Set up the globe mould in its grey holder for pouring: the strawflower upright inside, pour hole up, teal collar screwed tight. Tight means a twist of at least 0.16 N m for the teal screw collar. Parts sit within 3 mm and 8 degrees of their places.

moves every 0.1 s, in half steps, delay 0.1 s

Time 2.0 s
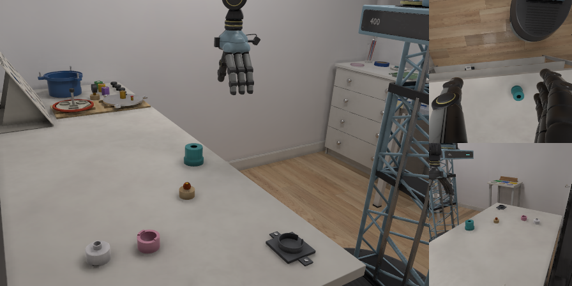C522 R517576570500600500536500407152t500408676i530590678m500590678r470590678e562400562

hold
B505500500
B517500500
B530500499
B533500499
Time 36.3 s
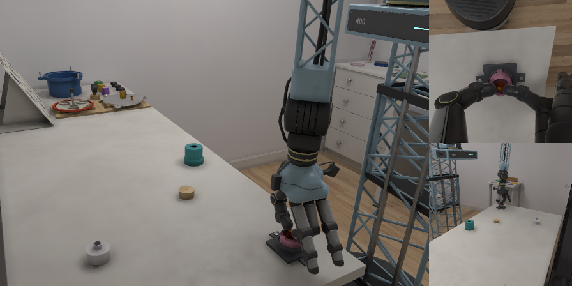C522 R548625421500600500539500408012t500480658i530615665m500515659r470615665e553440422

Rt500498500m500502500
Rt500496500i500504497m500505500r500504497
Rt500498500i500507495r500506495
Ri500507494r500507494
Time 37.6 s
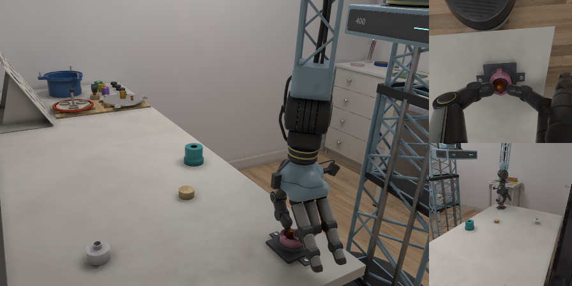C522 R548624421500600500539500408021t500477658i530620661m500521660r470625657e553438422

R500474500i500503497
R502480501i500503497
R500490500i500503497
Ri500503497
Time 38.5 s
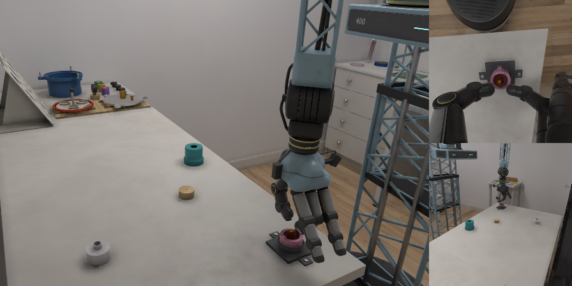C522 R548619421500600500539500408025t500475660i530615665m500523663r470625657e554433424

Rt500445515m500555514
Rt500447504i500505496m500548503
Rt500469498i500505496m500529497
Rt500483496i500505496
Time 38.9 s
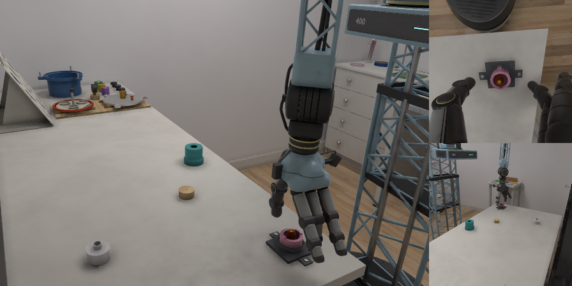C522 R548619421500600500539500408130t500424680i530618663m500578681r470625657e554433424

Ri500505496
Ri500504496
R496492500t500502499m500496500
R489478499t500506500m500493500
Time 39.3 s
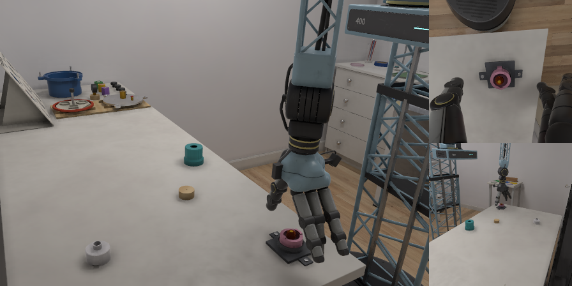C522 R548619421500600500539500408152t500408676i530623658m500590678r470625657e554433425

R471466498t500509500m500490500
R446460497t500510500m500490500
R417462492t500510500m500490500
R393468490t500508499m500490499
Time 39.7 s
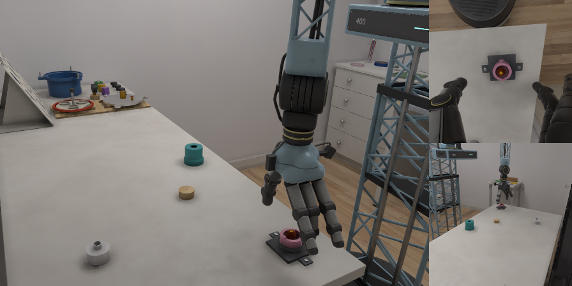C522 R540612420500600500539500408134t500419676i530624657m500577679r470625657e549427434

R381474488500498500500t500506499m500490499
R376482488t500506500m500490500
R376488488t500507500m500490500
R374492487t500508500m500489500
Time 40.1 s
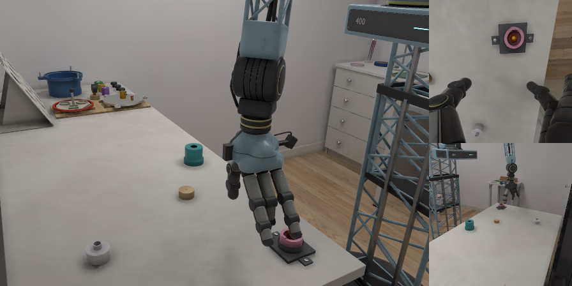C522 R520608418500600500540500408116t500427676i530624657m500566678r470625657e539427447

R374496487t500509500m500489500
R374500487t500509500m500489500
R374502487t500509500m500495500
R374506487499498502500t500509500m500495500
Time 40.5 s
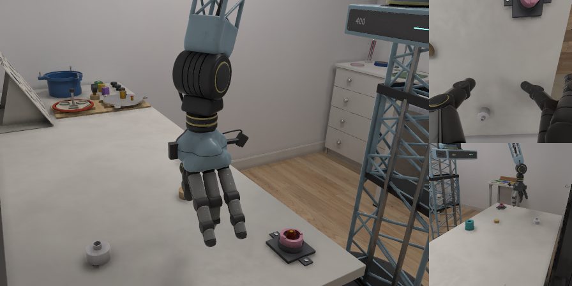C522 R494607414500600501540500408093t500436676i530624657m500552678r470625657e527435459

R376510488t500509499
R377514486t500509499
R382518486t500499500m500495500
R387524489t500508500i500495504m500483498r500497502
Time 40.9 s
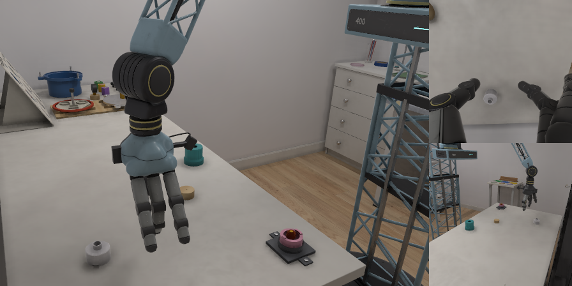C522 R468609411501600500541500409079t500446676i530624657m500548678r470625657e519450466

R403530489t500503500i500501500m500501500r500500499
R425534490499500502500t500504500m500505501r500501499
R451532493
R472528496
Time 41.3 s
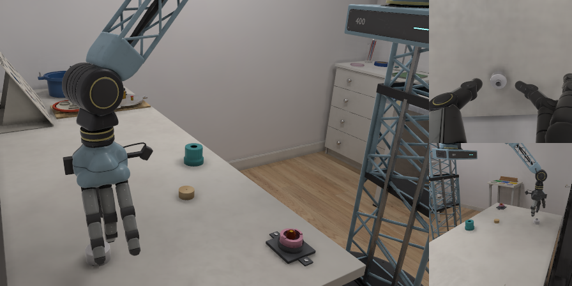C522 R448614409501600500541500409071t500449676i530624657m500544678r470624657e515470466

R488520498
hold
hold
hold
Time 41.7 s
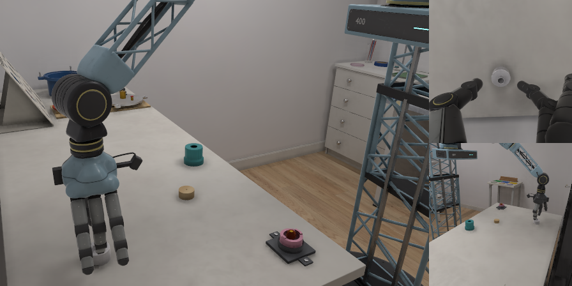C522 R444619409500600500541500409073t500450676i530625656m500547678r470625657e515477466

hold
R501516498t500504500m500496500
R502532497t500505500m500495500
R502544497t500505500m500495500
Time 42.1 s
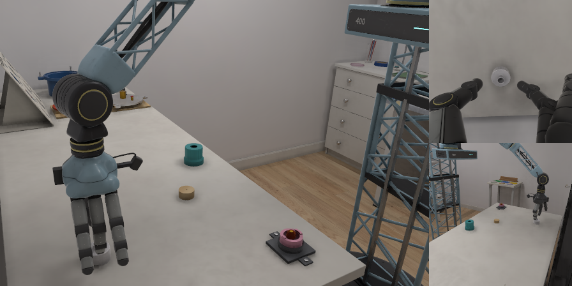C522 R444619408500600500541500409072t500451676i530625656m500546678r470625657e515477465

R499540497t500505500m500495500
R500530500t500505500m500494500
R499518502t500505500m500494500
R499508502t500505500m500494500
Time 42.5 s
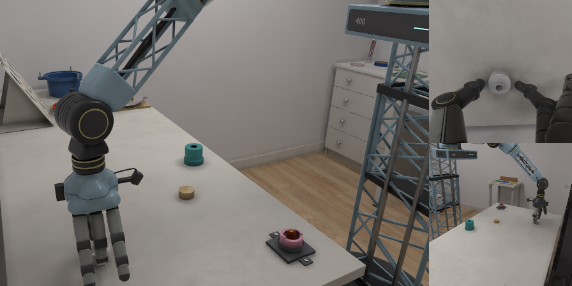C522 R445627408500600500541500409059t500456676i530625656m500539679r470625657e515485464

Rt500505500m500494499
Rt500505500m500494500
Rt500505500m500494500
Rt500501500m500498500
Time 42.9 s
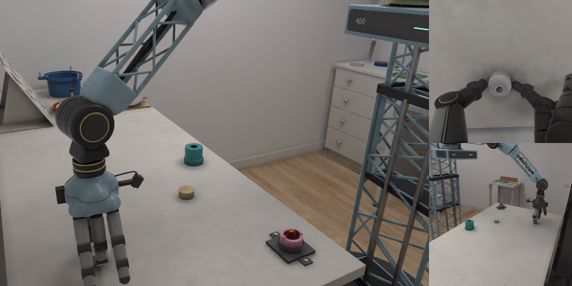C522 R444628408500600500541500409047t500462676i530625656m500532679r470625657e515486464

R500500500t500503499i500497502m500494498r500498502
Rt500506498i500493506m500489496r500493506
Rt500508498i500493506m500488496r500493506
Ri500492506m500489497r500492506
Rt500509498i500492506m500489497r500492506
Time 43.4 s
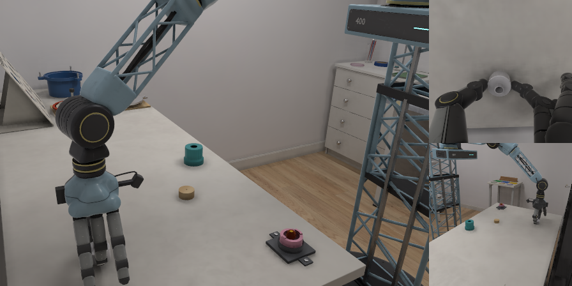C522 R444629408500600500541500409045t500462676i530620661m500531678r470619662e515486464

R500496500t500508499i500492506m500490498r500492506
R504484500t500507499i500492505m500491498r500492505
R512468502500502500500t500506499i500492505m500492498r500492505
R535456503500510500500t500505499i500492505m500493498r500493504
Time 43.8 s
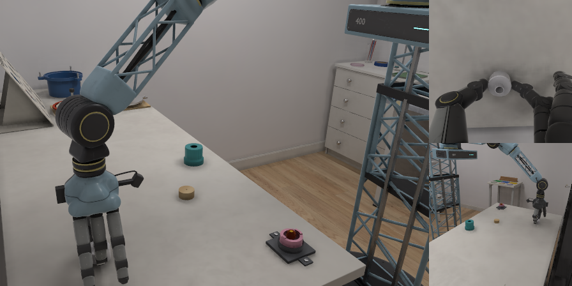C522 R445628408500600500541500409045t500463676i530610668m500531678r470610669e515485464

R561452507500518500500i500492504r500494503
R591454510500526500500t500504499i500496502
R608458512501532498500i500500499m500494499r500499500
R617466513501534498500i500504498r500502499
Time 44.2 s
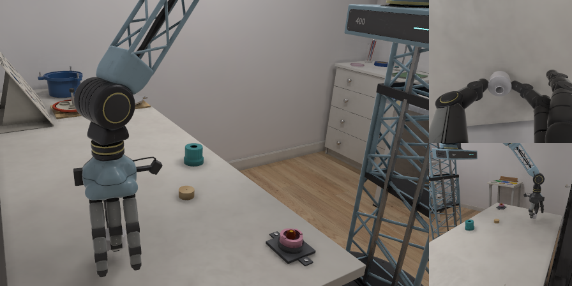C522 R456619409499600500530500405045t500463676i530600674m500532678r470601673e517466464

R621472513499536497500i500504498r500504498
R626476513499536497500i500504498
R626478513502536497500r500503498
R626482513502536497500i500502499
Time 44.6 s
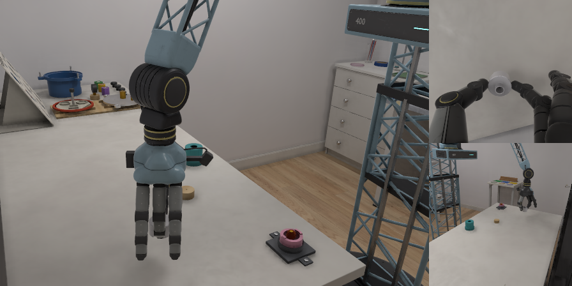C522 R480612412499600499505499400046t500463676i530604671m500532678r470604671e524445458

R624486512502538497500r500502499
R626490513501538498500i500501499
R627492512501536498500
R628496512501536498500
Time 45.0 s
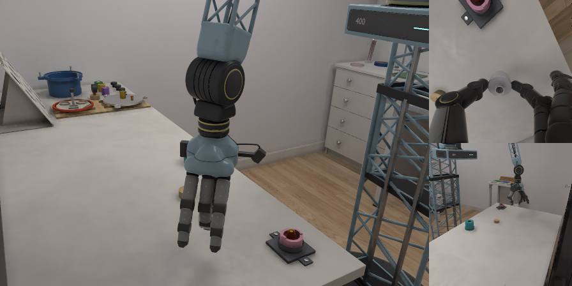C522 R506609416500600500478499402046t500463676i530606670m500532678r470607670e535432448

R626500513501536498500
R618506514501536498500
R610512512504532497500
R593520511504526497500
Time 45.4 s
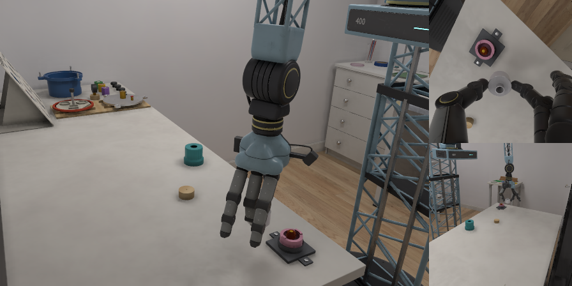C522 R531609419500600499453499412046t500463676i530607670m500532678r470607670e547426436

R572526506501520498500
R545526505501512498500
R523522504501506498500
R507514499
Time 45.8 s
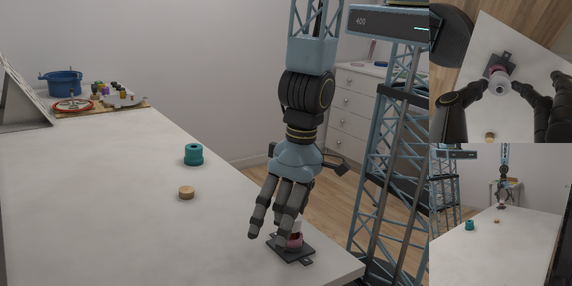C522 R547614421500600501440501420046t500463676i530607670m500532678r470607670e554428428

hold
R500500500
hold
hold
R499504502499502502500
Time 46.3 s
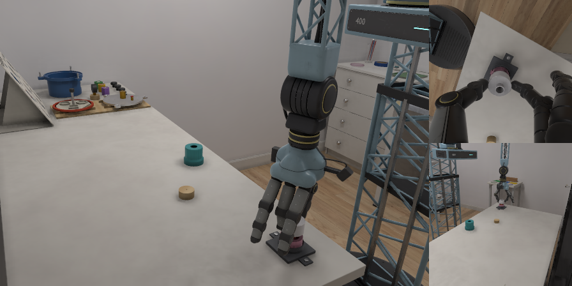C522 R548616421501600501440501420046t500463676i530607670m500532678r470607670e553430427

R501510503498502503500
R502512501
R500510500499500502500
R500508500
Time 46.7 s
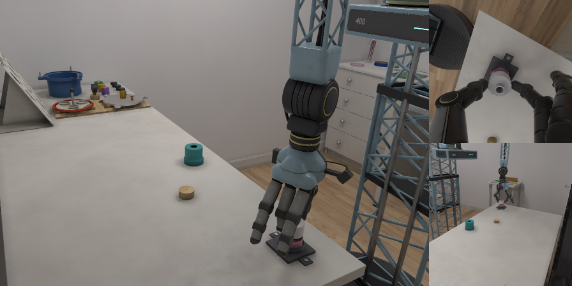C522 R548617421500600500439500421046t500463676i530607670m500532678r470607670e554432426

R500506500
R500504500
R500504500
hold
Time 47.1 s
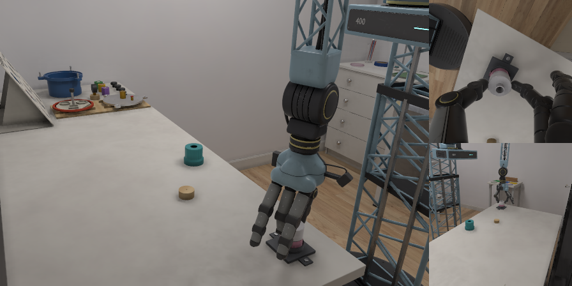C522 R548619421499600500439500421046t500463676i530607670m500532678r470607670e553433425

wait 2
R499502502t500502500i500501500m500497499
Rt500501500i500501500m500499500
Rt500499500i500499500m500501500
Ri500499500
Rt500498500m500501500
R500496500m500501500
R502482501t500495500m500505500
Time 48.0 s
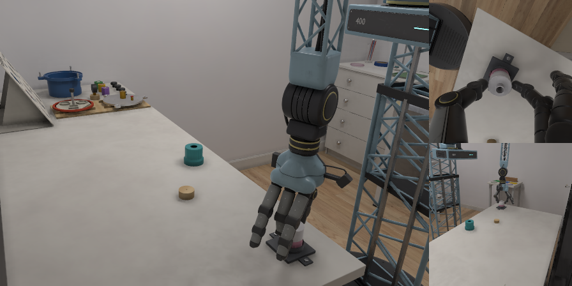C522 R548619421499600500439500421049t500461676i530607670m500534678r470607670e553433425

R501464503t500492500i500509495m500509500r500508494
R494446515500498500500t500489500i500511493m500511500r500513491
R482436531500494500500t500488500i500512492m500512500r500513491
R466442564500490500500t500491500i500509493m500509500r500509493
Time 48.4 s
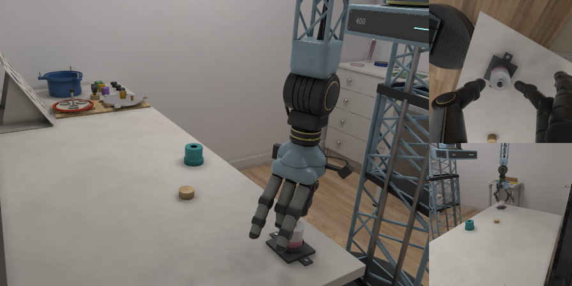C522 R547611423499600500440499420067t500453676i530616664m500544678r470617663e554424430

R452456590500486500500t500495500i500506495r500505496
R442472607500482500500i500503497r500502498
R440480611501482498500i500504497r500504496
R441486614501482498500i500504496m500501500r500503497
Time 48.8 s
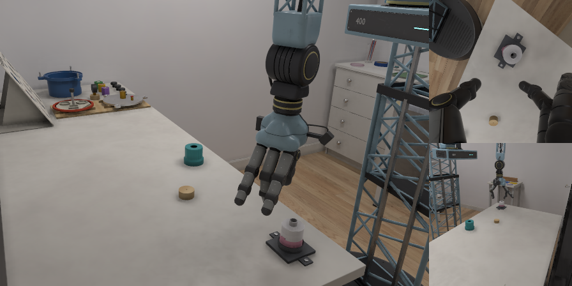C522 R537603441499600499449499414080t500447676i530622660m500550678r470622659e544417448

R439490613500482500500i500502498r500504496
R441494614500482500500i500501499
R442498612502482501500
R442500612502482501500
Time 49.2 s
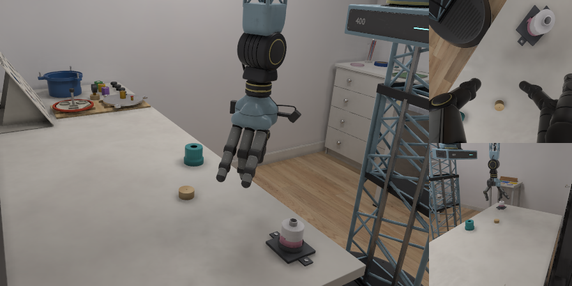C522 R526601461499600499459499409081t500446676i530625657m500551678r470622660e536416465

R440502611500482500500
R441504614501482498500
R441506614500482500500
R441510609500482500500
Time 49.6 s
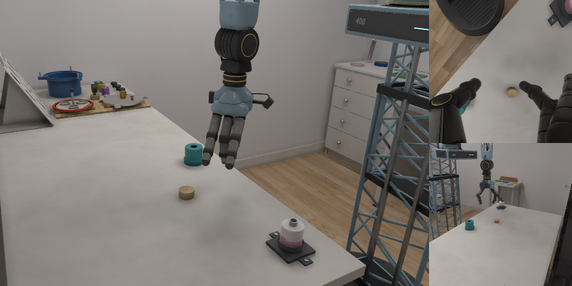C522 R513601483500600500472499404081t500446676i530625657m500551678r470622660e527416489

R442510607500482500500
R444514608500482500500
R444518608500482500500
R446522605502484501500
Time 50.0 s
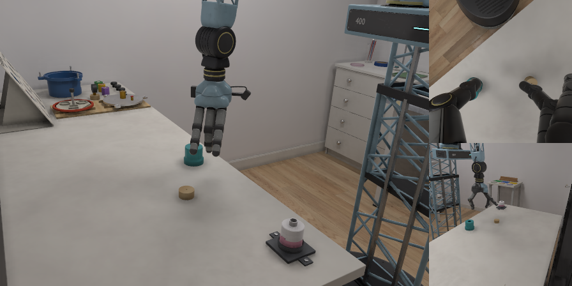C522 R501604505500600499485499401081t500446676i530625657m500551678r470622660e523420515

R449526600502486501500
R458530579499488502500
R467532562499490502500
R480528539
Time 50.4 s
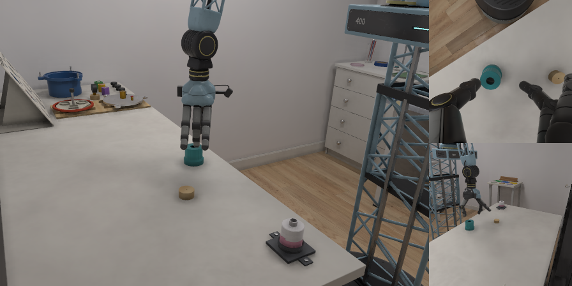C522 R491609525500600500496500400081t500446676i530625657m500551678r470622660e522428538

R490524517500496500500
R494514506
hold
R500500500
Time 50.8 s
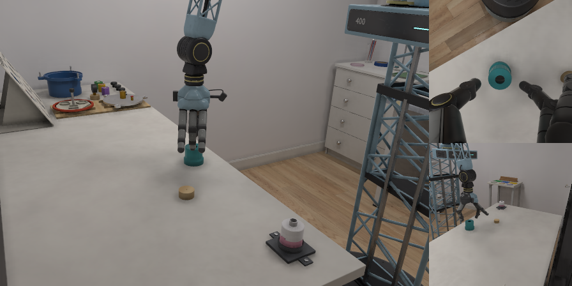C522 R488614531501600499500499400081t500446676i530625657m500551678r470622660e522434545

hold
hold
hold
R500512500502500501500t500503500m500497500r500503497
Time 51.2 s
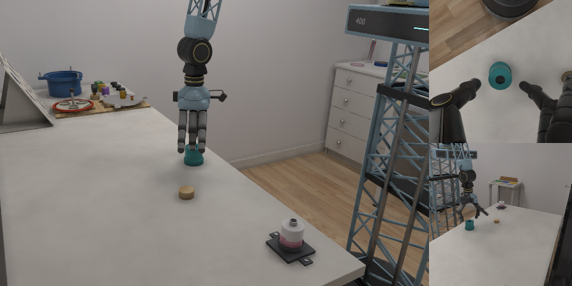C522 R488614531500600499500499400081t500446676i530625657m500551678r470622660e521434544

R501526498t500505500m500495500
R502534497t500505500
R500530500t500505500m500495500
R502524501t500505500m500495500
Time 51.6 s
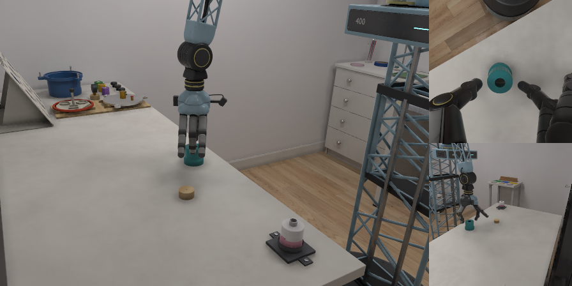C522 R488618530500600500500500400074t500450676i530625657m500547678r470621660e519437542

R500516500t500505500m500495500
Rt500505500m500495500
Rt500505500m500495500
Rt500505500m500495500
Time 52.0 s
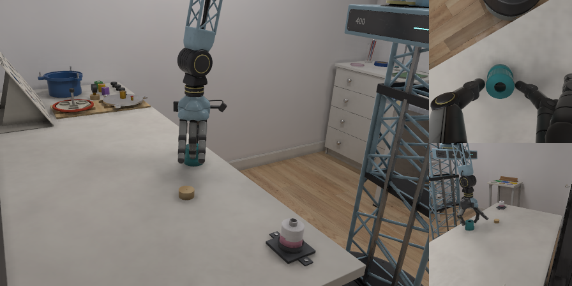C522 R488622530500600500500500400062t500456676i530625657m500541678r470621660e518441541

Rt500505500m500494500
Rt500501500m500494500
Rt500502500i500499501m500496499r500503497
Rt500505499i500494505m500491498r500500499
Rt500509498i500493506m500488497r500496503
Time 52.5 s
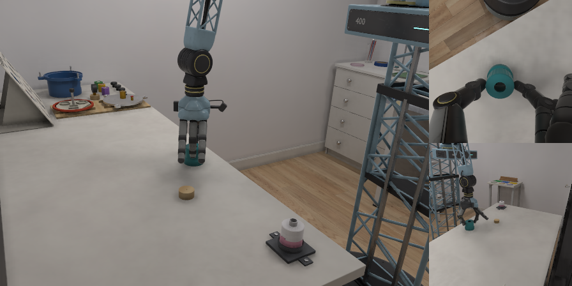C522 R488622530500600500500500400055t500458676i530624657m500537679r470620661e518440541

Ri500492506r500494505
Rt500509498i500492506m500488497r500495504
R501496498t500508499i500492506r500496503
R502482497500498500500t500507499i500492505m500489498
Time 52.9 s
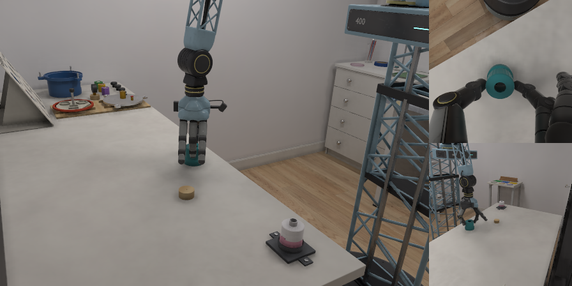C522 R488622530500600500500500400054t500459676i530614665m500537678r470612667e518441541

R506466490500494500500i500492505m500490498r500497502
R519454467500478500500i500492505m500491498
R532448440500460500500t500506499i500492505
R546450414500440500500i500492504
